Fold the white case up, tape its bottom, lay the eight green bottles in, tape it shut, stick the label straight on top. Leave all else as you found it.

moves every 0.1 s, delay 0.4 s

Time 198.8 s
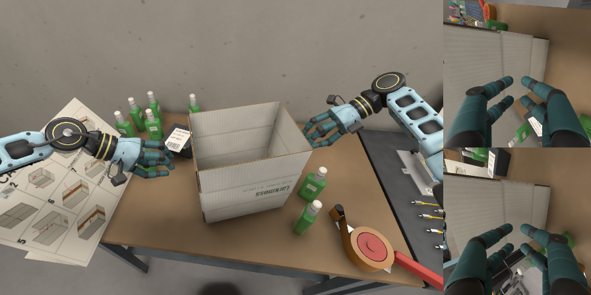C548 R569605359425564484563577514012t519486631i519513630m481513631r481486631e606569291 L467605336575565517437576486012t518514631i519486631m481487631r481514631e381552266 E500549

R500497498 L500497499e499493501
R500490498e498489503 L500491499e501488502
R500481499e498480503 L500481499e500480501
R500473499e498473503 L500474498e500475501
R500470498e498471503 L499470498e500472500
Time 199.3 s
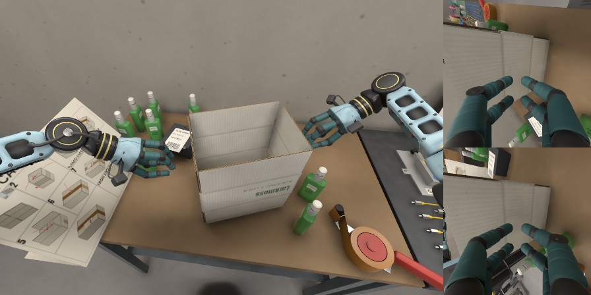C548 R569605359425564484563577514013t519486631i519514631m481514631r481486631e606569291 L467605336575565517437576486012t518514631i519486631m481487631r481514631e381552266 E500549

R499470498e498471502 L500471498e500471501
R499476498e497474502 L500476499e501474502
R499486498e498484502 L500485499
hold
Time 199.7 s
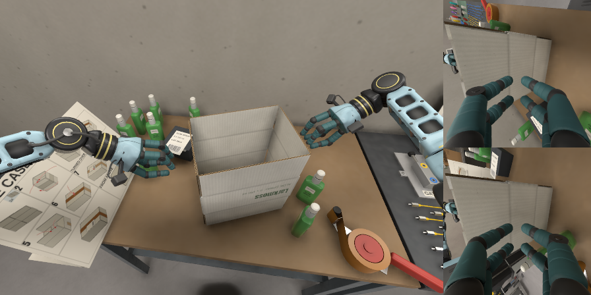C548 R569604359425564484563577514013t519486631i519514631m481514631r481486631e606567291 L467604335575565517437576486012t518514631i519486631m481487631r481514631e381550266 E500549

hold
R500498499
hold
hold
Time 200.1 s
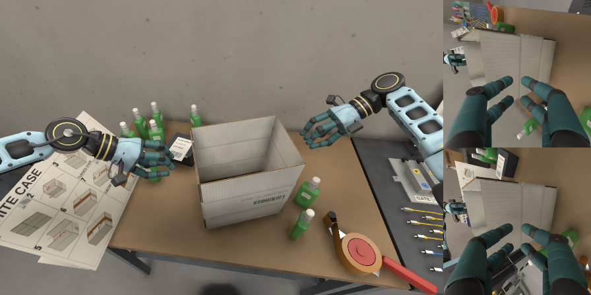C548 R569605359425564484563577514013t519486631i519514631m481514631r481486631e606569291 L467605336575565517437576486012t518514631i519486631m481487631r481514631e381552267 E500549

R499476498511490502500 L504494500511509502500
R497454498522481504500 L507488501522518505500
R494442497530473505500 L510479501530526507500
R491447496532472506500 L511473501532528508500
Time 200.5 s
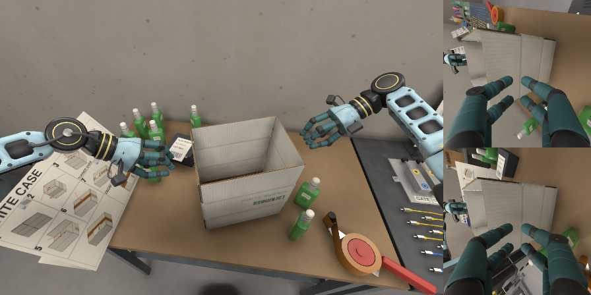C548 R569605359425564484563577514013t519486631i519514631m481514631r481486631e606568291 L467605335575565517437576486012t518514631i519486631m481487631r481514631e381552266 E500549

R489459495533471506500 L512469502533529508500
R489472496533471507500 L512470502533529508500
R489486496532470507500 L512474502532529508500e504494510
R488499496532470507500 L512480502532528508500e505493510
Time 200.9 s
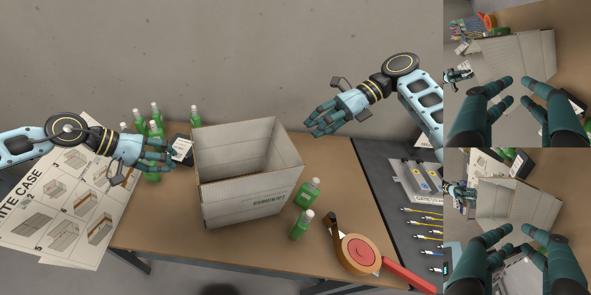C548 R567589359426566483550570551013t519486631i519514631m481514631r481486631e607564291 L470599336574565517433570524012t518514631i519486631m481487631r481514631e381551268 E500549

R488514496532470507500 L511491502532528508500
R490527496532471507500 L509504501532528508500
R493541496531472506500 L507521500531529508500
R495548497529474506500 L505534500529527507500
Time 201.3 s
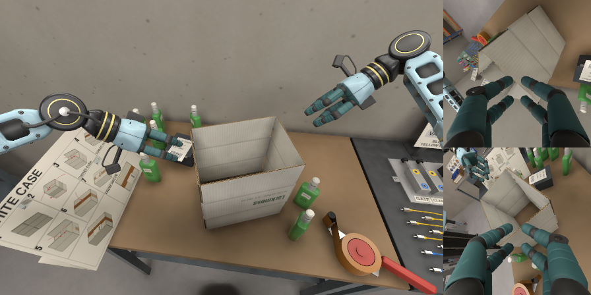C548 R563582358427566483521545587013t519486631i519514631m481514631r481486631e607563292 L474590337573566517444545569012t518514631i519486631m481487631r481514631e383550271 E500549

R497537497520482504500 L503530499521519505500
R499520498 L501517499
R499505498504497500500
Re501497501
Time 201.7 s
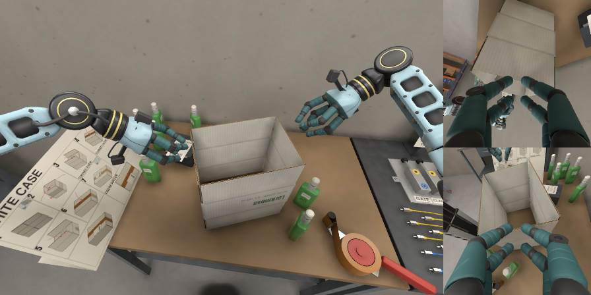C548 R560594357427567483486509599013t519486631i519514631m481514631r481486631e606570290 L477595338573567516470510595012t518514631i519486631m481487631r481514631e384551273 E500549

hold
hold
hold
hold
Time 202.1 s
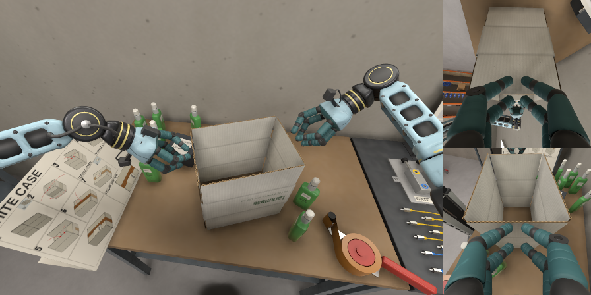C548 R560600357427567484478500597013t519486631i519514631m481514631r481486631e606572289 L477599338573567517478500598012t518514631i519486631m481487631r481514631e384553273 E500549

hold
hold
L499500499
hold
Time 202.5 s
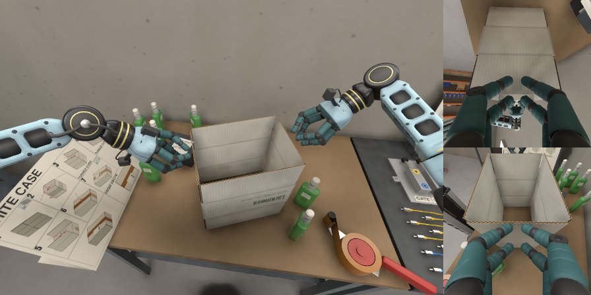C548 R560599357428567484478500597013t519486631i519514631m481514631r481486631e607571289 L477599338573567517478500597012t518514631i519486631m481487631r481514631e384553273 E500549

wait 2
R488499496 L513499500
R476499493 L526499502500500501500
R464500491500499498500 L538500505500500503500
R461501490501500495500 L541501507499499505500e525492536
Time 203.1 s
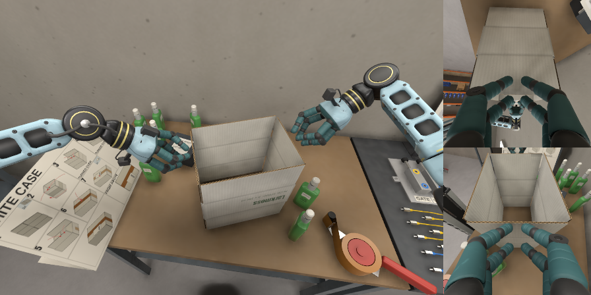C548 R560599357428567484478500597013t519486631i519514631m481514631r481486631e607571289 L477599338573567517478500597012t518514631i519486631m481487631r481514631e384553274 E500549

R460505490501500493500 L541504508499499507500
R460509489502500492500 L540509508498500509500
R461516489502500491500 L539515507498500510500
R462523489503499490500e489504506 L537523507498500510500
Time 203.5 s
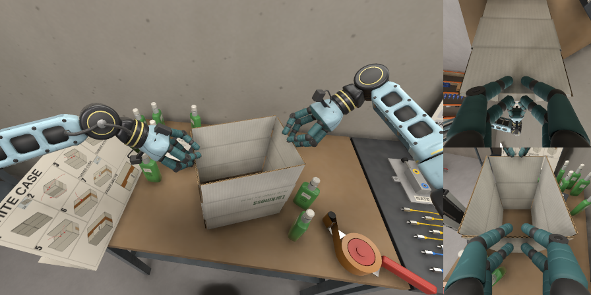C548 R550599355430569483477500597013t519486631i519514631m481514631r481486631e606572290 L487600340571569516478500597012t518514631i519486631m481487631r481514631e390552282 E500549

R467531491503500489500 L533530506498499511500t500501500
R472536492503500488500m500501501 L528537505498499513500
R480542494503500486500 L520542503498500514500
R487544496503500485500 L512544502497500515500
